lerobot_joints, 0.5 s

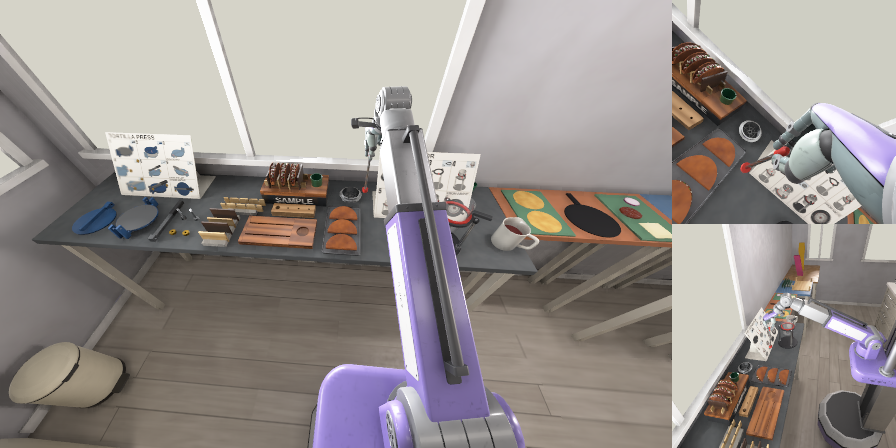R joints -9 116 149 -1 -79 1, 719 124 372, 0 0 -100, 99 14 0, 5, tips 15 36 122, 23 54 121, 6 58 123, -8 29 66, -17 31 59. Torso joints 662. Base. Head 5 48. Camera 35 178 780, 67 6 -74, 9 -100 0
{"j1.pos": -9.3, "j2.pos": 115.6, "j3.pos": 148.9, "j4.pos": -0.5, "j5.pos": -78.6, "j6.pos": 1.3, "grip.pos": 5, "thumb_x.pos": 14.8, "thumb_y.pos": 36.0, "thumb_z.pos": 121.9, "index_x.pos": 23.5, "index_y.pos": 54.3, "index_z.pos": 120.9, "middle_x.pos": 6.4, "middle_y.pos": 57.6, "middle_z.pos": 122.6, "ring_x.pos": -7.7, "ring_y.pos": 28.9, "ring_z.pos": 66.5, "little_x.pos": -16.8, "little_y.pos": 30.7, "little_z.pos": 58.9, "t1.pos": 661.7, "forward.pos": 0.0, "left.pos": 0.0, "turn_left.pos": 0.0, "pan.pos": 5.0, "tilt.pos": 48.0}

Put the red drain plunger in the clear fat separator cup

{"j1.pos": 1.8, "j2.pos": 119.4, "j3.pos": 137.2, "j4.pos": 1.1, "j5.pos": -82.8, "j6.pos": -1.5, "grip.pos": 0, "thumb_x.pos": 16.7, "thumb_y.pos": 42.9, "thumb_z.pos": 118.9, "index_x.pos": 23.3, "index_y.pos": 52.3, "index_z.pos": 120.3, "middle_x.pos": 6.2, "middle_y.pos": 53.7, "middle_z.pos": 120.9, "ring_x.pos": -7.9, "ring_y.pos": 29.0, "ring_z.pos": 65.3, "little_x.pos": -16.0, "little_y.pos": 30.8, "little_z.pos": 59.5, "t1.pos": 661.7, "forward.pos": -0.2, "left.pos": 0.2, "turn_left.pos": 0.0, "pan.pos": 4.9, "tilt.pos": 48.0}
